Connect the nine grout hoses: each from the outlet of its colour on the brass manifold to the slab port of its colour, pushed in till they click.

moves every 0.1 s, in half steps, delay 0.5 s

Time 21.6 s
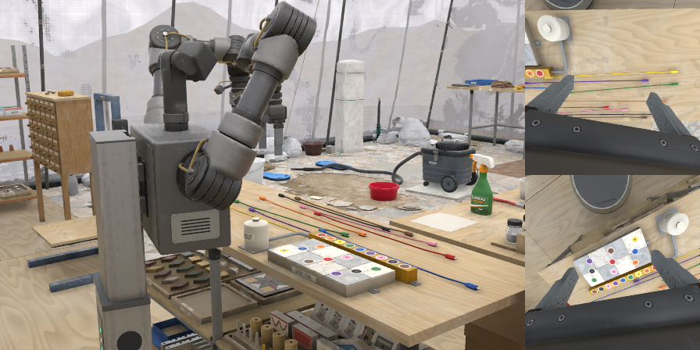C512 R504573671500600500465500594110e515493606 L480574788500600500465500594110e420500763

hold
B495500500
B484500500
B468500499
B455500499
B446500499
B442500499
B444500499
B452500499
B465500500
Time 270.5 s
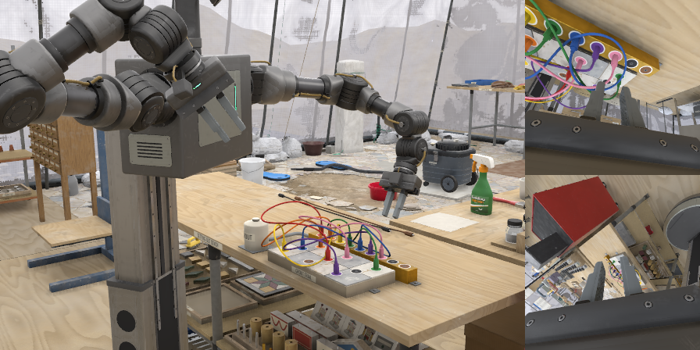C512 R487539525554580526418557492024e399516489 L590622684464583458576500434024e568537745

B500500501
B500500510
B500500527
B500500545
R504498505 L501502506 B500500558
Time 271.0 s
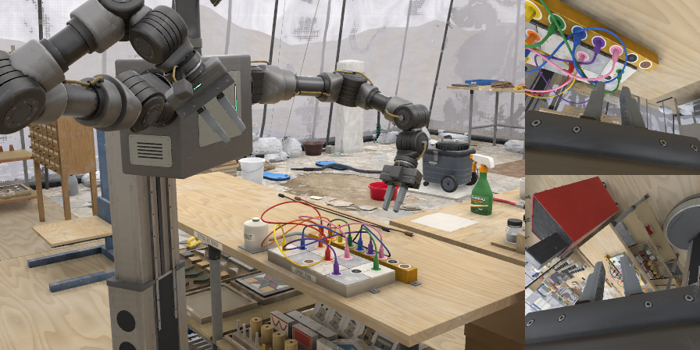C512 R487539525554580526418557492024e399516489 L590621684463583458575500434024e568536745

B500500563
B500500559
B500500547
B500500529
B500500511
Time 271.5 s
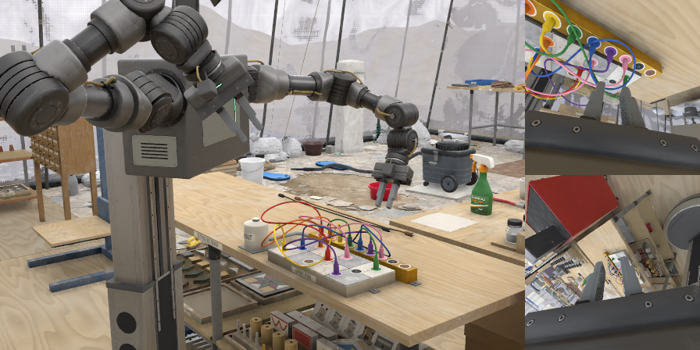C512 R500539530551580532420557483024e417516485 L584621700468583454582500443024e556536758

R495502493 L501498493
hold
L502500499
hold
hold
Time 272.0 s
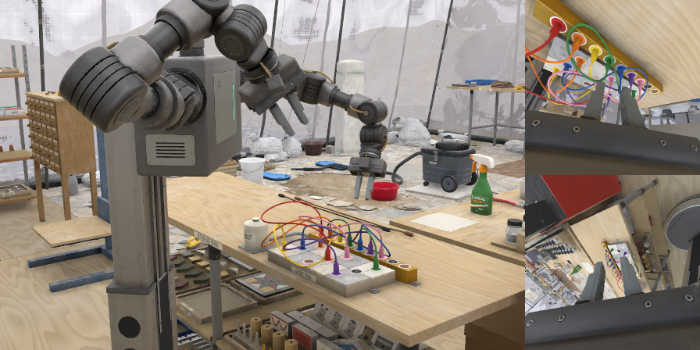C512 R516539541545580539423557472024e440516483 L575621721475583450590500456024e538536773

R501500502
hold
hold
L508484525497506493500
L517468549493514483500
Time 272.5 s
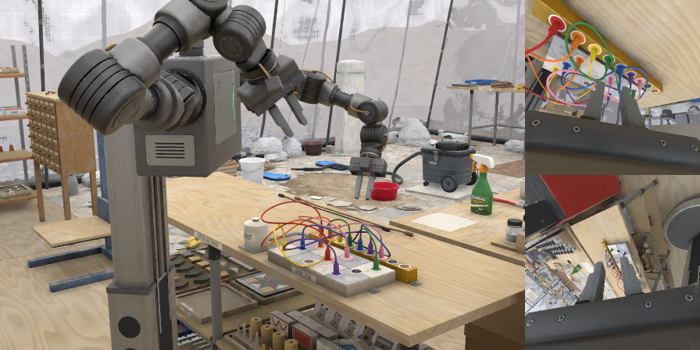C512 R515539540545580539423557472024e440516483 L575621720475583450590500455024e538536773

L522462560489524470500
L518468551486530462500
L516472543485534456500
L516474537487534454500
L517474534488534453500
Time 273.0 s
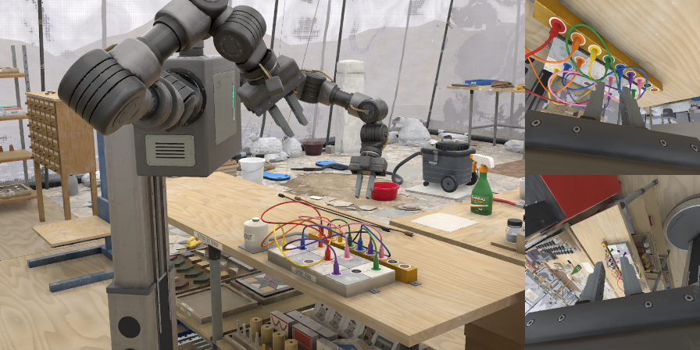C512 R516539539545580539423557472024e440516483 L577618724477583449588495452024e537535774

L515476535491534454500
L515478535491534454500
L514480533493534453500
L514480533495534452500
L515480535496534451500
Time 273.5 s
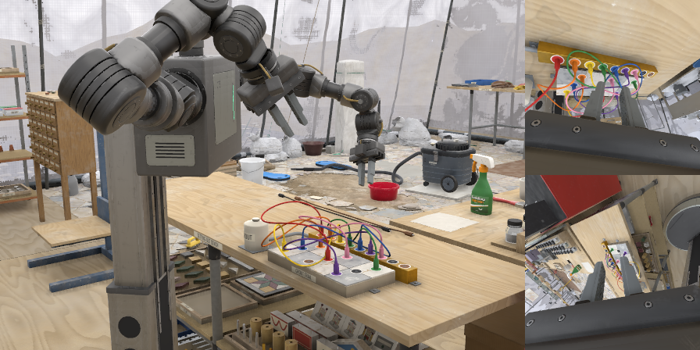C512 R515539540545580539423557472024e440516483 L581611734492583444564462434024e528531782

L517482534496534451500
L517486534498532451500
L515488535498532451500
L515490535500530450500
L516490537502530449500
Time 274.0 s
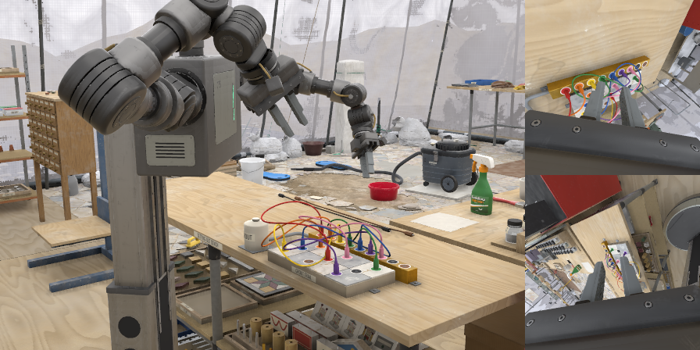C512 R515539540545580539423557472024e440516483 L584607742506580440528441424024e521530787

L514492538505530450500
L514494538506530449500
L517496539506528449500
L517498540508526449500
L517500540508526449500
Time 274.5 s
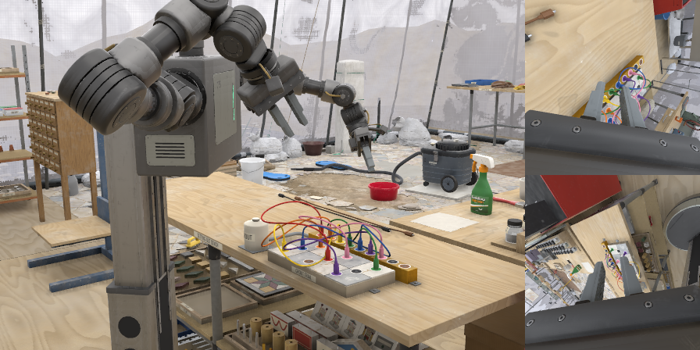C512 R515539540545580539423557472024e440516483 L589603751522573435477439424024e511531791

L517502545510524448500
L517504545512524447500
L519506549512522447500
L518510553514520451500
L521514563509514466500
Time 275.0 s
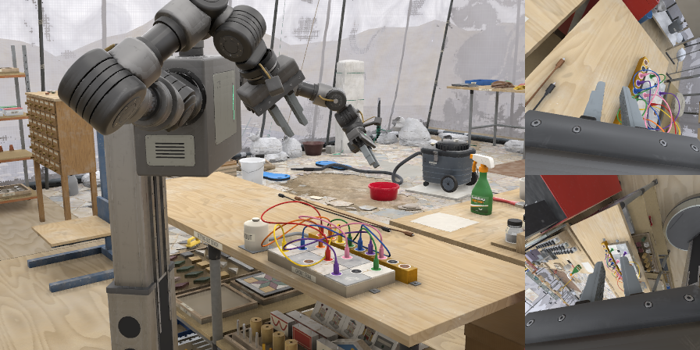C512 R515539540545580539423557472024e440516483 L593602760536564432438462432024e507532793

L522516567
L515512546500502496500
L508506518
L501500502
hold
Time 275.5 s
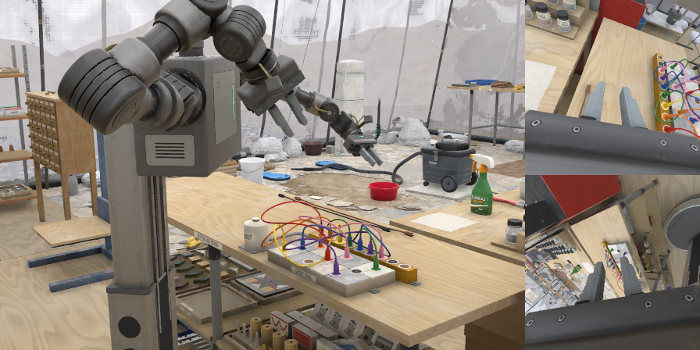C512 R515539540545580539423557472024e440516483 L597604771547554430419496442024e506534793

hold
hold
hold
R500506500e500506500 L500508500e500502500
R500516500e500516500 L500516500e500512500
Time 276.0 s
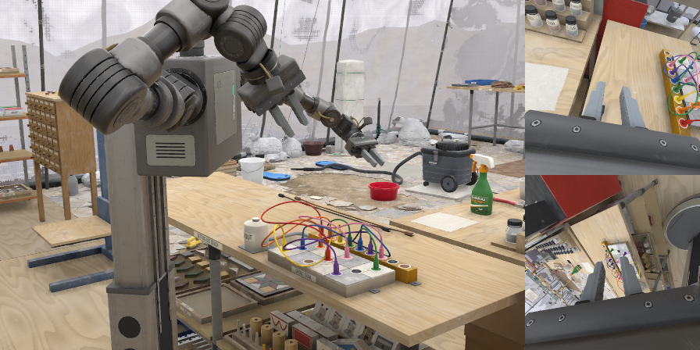C512 R515539540545580539423557472024e440516483 L599606779548553430417500444024e511538791

R499530498e500530500 L500530500e500526500
R500542500e500542500 L500540500e498542501
R500552500e500552500 L500552500e500552500
R500562500e497558499 L500562500e502558499
R500560500e497558499 L500562500e502556499
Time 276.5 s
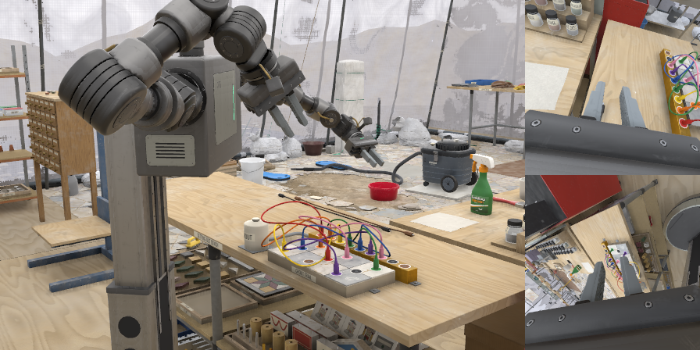C512 R515541540545580539423557472024e440517483 L599607779548553430417500444024e512538791

R500556500e500554500 L502556499e502554499
R500550500e500550500 L500550500e500552500
R499552498e500552500 L500552500e500552500
R500550500e500550500 L500550500e498550501
R500550500e500552500 L500550500e498550501
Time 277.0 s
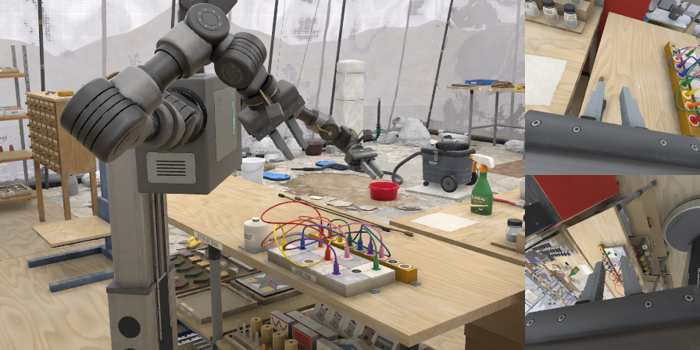C512 R515553540545580539423557472024e439529483 L599620779548553430417500444024e512551791

R500550500e500550500 L502550499e498550501
R500552500e500552500 L500552500e498550501
R500552500e500552500 L500552500e498550501
R500550500e500552500 L500550500e498550501
R500550500e500552500 L500550500e498550501
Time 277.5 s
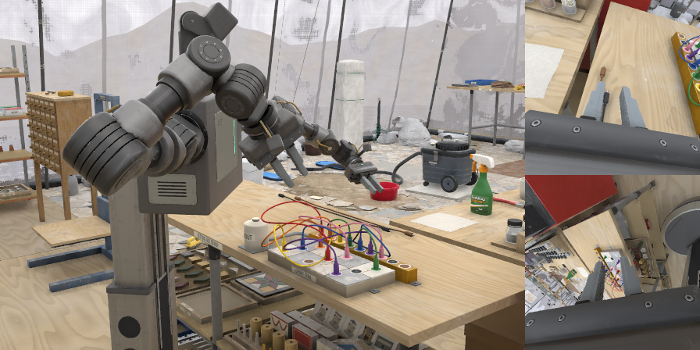C512 R515566540545580539423557472024e439542483 L599632779548553430417500444024e512563791

R500548500e500550500 L500548500e498548501
R500542500e503546501 L500542500e494544502
R499530498e503536501 L500532500e494536502
R499518498e502524499 L500518500
R498506501e502508499
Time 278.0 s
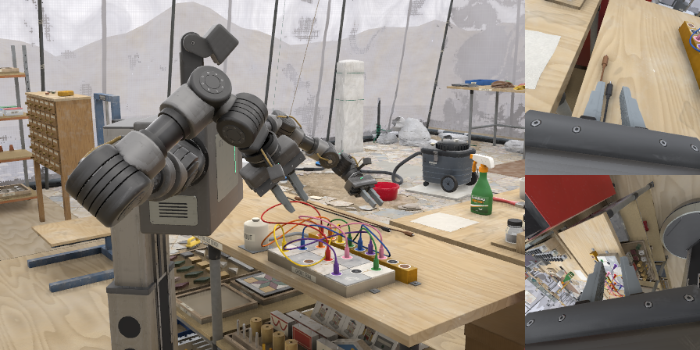C512 R515577540546580539423557472024e439552483 L599644779548553430417500444024e512573791

hold
hold
hold
hold
L512504482
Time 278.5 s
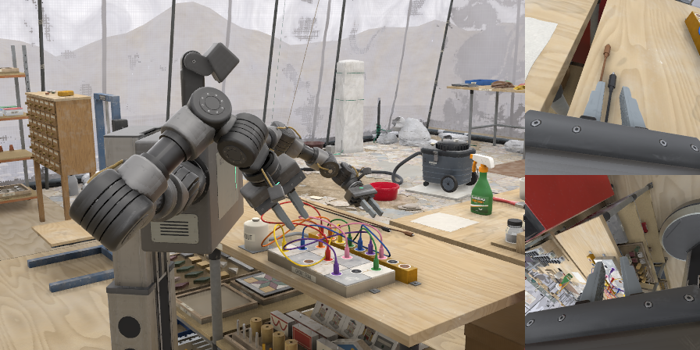C512 R515585540546580539423557472024e440562483 L600651779548553430417500444024e512583791

L523510462
L530524448
L529538451
L519540468502498499500
L510532487
L500520500
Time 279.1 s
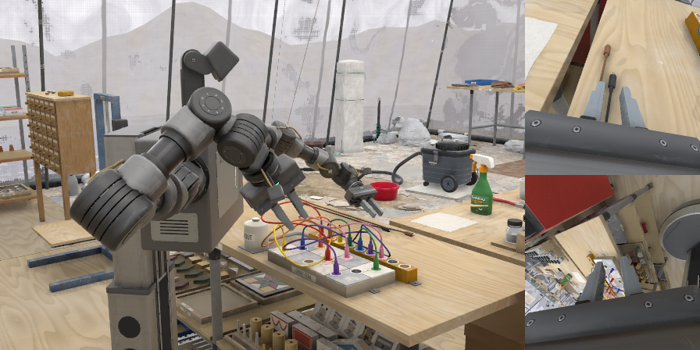C512 R515585540545580539423557472024e440562483 L600652778548553430417500444024e512583791

L498510501
hold
hold
hold
L500500500500500500476
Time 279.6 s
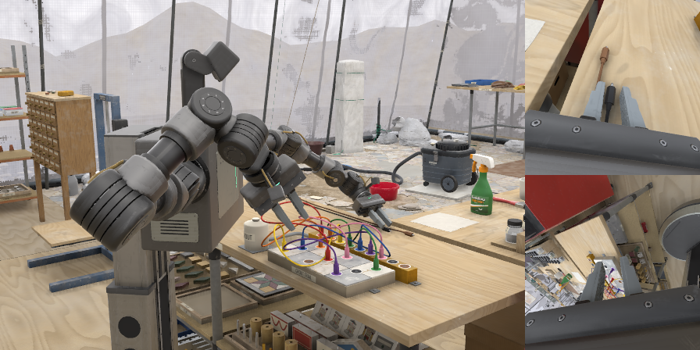C512 R515585540545580539423557472024e440562483 L605659769548553431418501443024e517587788

R500500500
hold
hold
hold
hold
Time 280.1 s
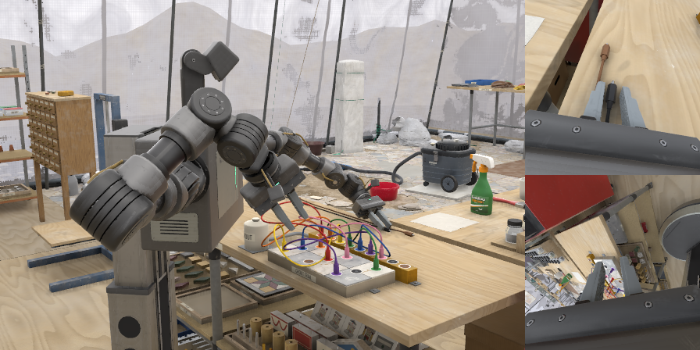C512 R515585540545580539423557472024e440562483 L605660769548553431418501443024e517588787

L500492500
L500474500
L500452500
L500432500
L497436499
L497462499
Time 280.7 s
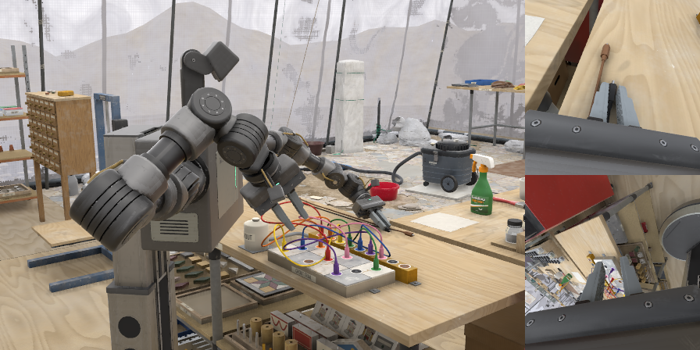C512 R515585540545580539423557472024e440562483 L605660769548553431418501443013e517587787

hold
hold
hold
hold
hold
